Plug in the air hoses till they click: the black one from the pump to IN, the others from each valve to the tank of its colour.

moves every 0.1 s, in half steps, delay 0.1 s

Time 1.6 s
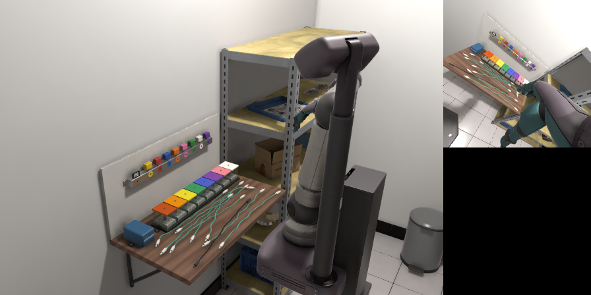C524 R580634593500600500417500556096t515488623i521606624m504606625r487607622l472604602e572582500

hold
B500495500
B501483500
B503466501
B504452501
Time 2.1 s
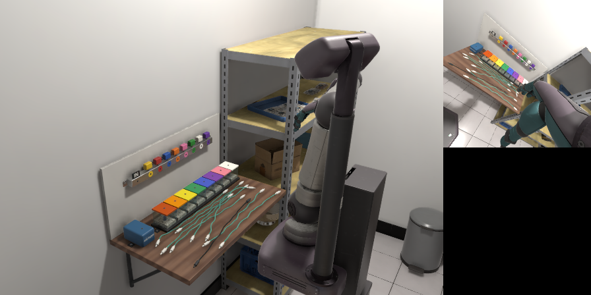C524 R581634595500600500417500556096t515488623i521606624m504606625r487607622l472604602e573582502

B505445501
B504446501
B504455501
B502470500
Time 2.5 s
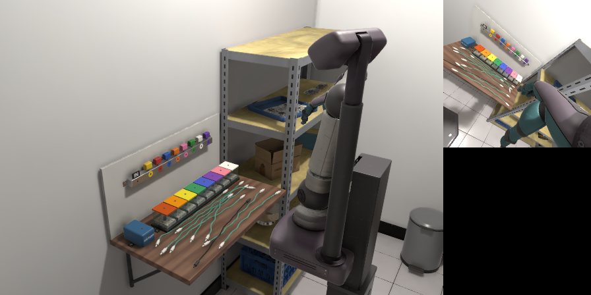C524 R593635616500600500417500556096t515488623i521606624m504606625r487607622l472604602e584582520

B501487500
hold
hold
hold
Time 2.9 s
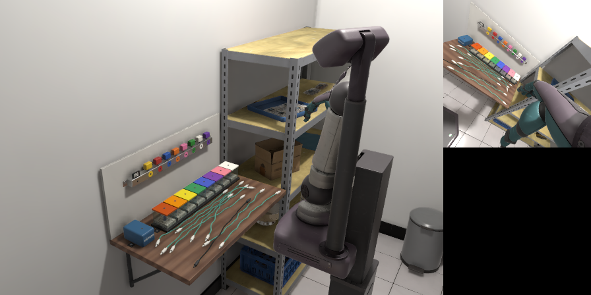C524 R595634620500600500417500556096t515488623i521606624m504606625r487607622l472604602e588582526

hold
hold
hold
hold
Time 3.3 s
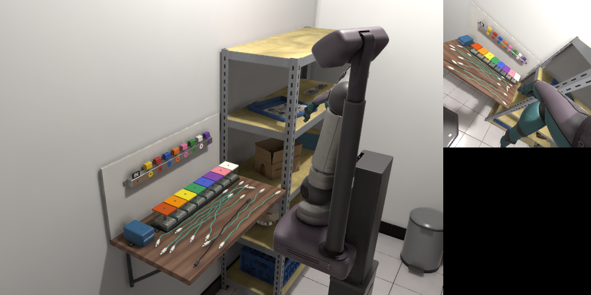C524 R595634620500600500417500556096t515488623i521606624m504606625r487607622l472604602e587582526

hold
Rm500499500
Ri498500500m500485500r500492501l500499501
Ri496500500m500453485r500462496l502480507
Ri495500500m501445465r502437471l505448498
Rm502459453r502447450l507438471
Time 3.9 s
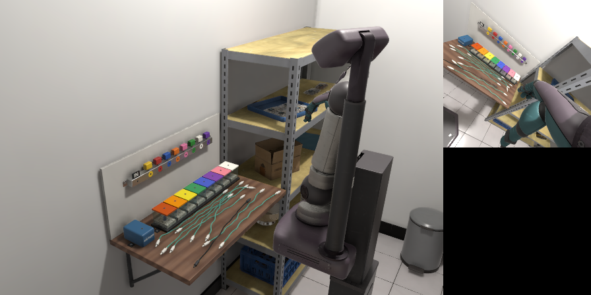C524 R595634620500600500417500556093t515488623i519606624m504585624r487593623l472599605e588582527

Ri498500500m502483465r502474452l505459452
Rr501496473l502487464
Rm501499495l500500483
Rr500501497
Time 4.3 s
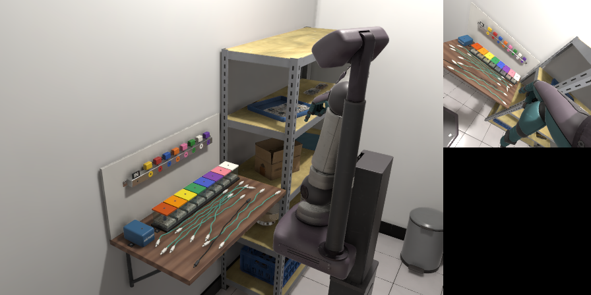C524 R595634620500600500417500556072t515488623i516605624m506544576r490540569l478538565e588582527

R490508494494498499500t500511501i500489501r500500499l501501497
R469524482485492498500
R442542468472488496500t500513501i500487500
R417560456460482494500t500510497i499487489l500500499
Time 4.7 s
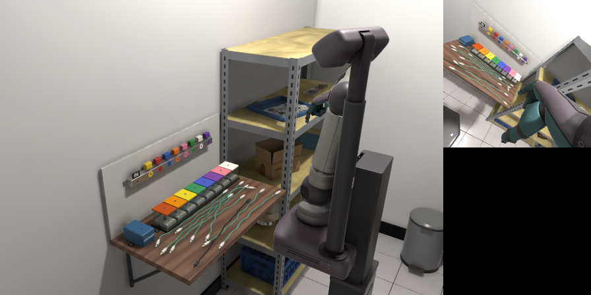C524 R594635619500600498416502555059t515496624i515596625m507544575r490540566l479539560e588582527

R402572445455480491500t500511490i500486484
R394580440453480490500t501513483i501489485
R391582437454484488500i502491492
R391582437458486488500t501511491i502490497
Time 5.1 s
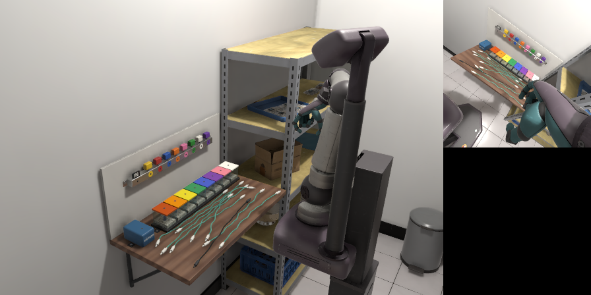C524 R581645611505597477412516545035t516512615i516578610m507544575r490540566l479539560e588582528

R390582434462490486500t501510497i501494499
R390582434469492485500t501510499i500495500
R390584431475498484500t500505500i499500500
R390584431482500483500t500501499i501494498m500500498r500500499l500500499
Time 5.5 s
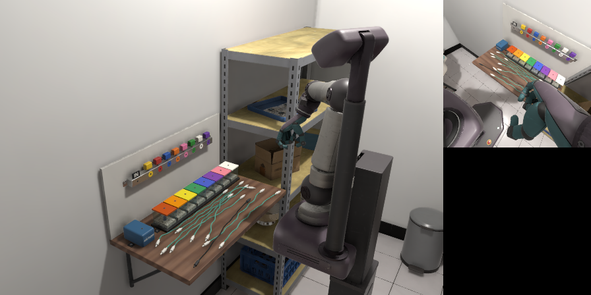C524 R564657601514590458411530534018t517524607i517569607m507544575r490540566l479539560e588581531

R391582429487504481500t499497500i500497500m500500499r500500499l501500500
R391582429494508483500t500501500r500501500l500500501
R391580429501510482500t500502499i500498500r500501500l500500501
R392580428505512482500t501512496i502490496m500500498r500500498l500500498
